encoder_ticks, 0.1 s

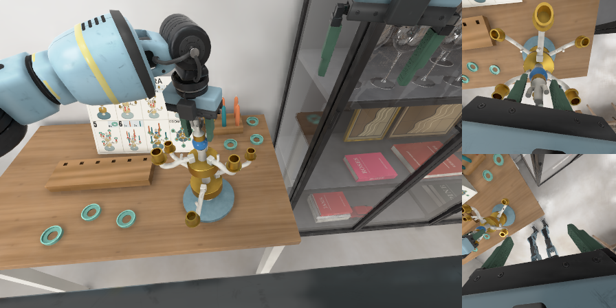R joints 139 46 -96 100 -64 104 -104, 430 -241 502, 0 -1 -100, -33 -94 1, 110. L joints 108 15 -87 82 -88 94 47, 507 41 316, 0 0 -100, -35 -94 0, 46. Torso joints 485. Base. Camera 134 -7 664, 65 -5 -75, -8 -100 0
3627,2568,959,3185,1323,3234,859,110,3274,2222,1060,2983,1044,3119,2581,46,485,0,0,2048

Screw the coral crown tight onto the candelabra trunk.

3627,2568,959,3185,1323,3234,859,110,3274,2221,1059,2981,1045,3119,2915,46,485,0,0,2048
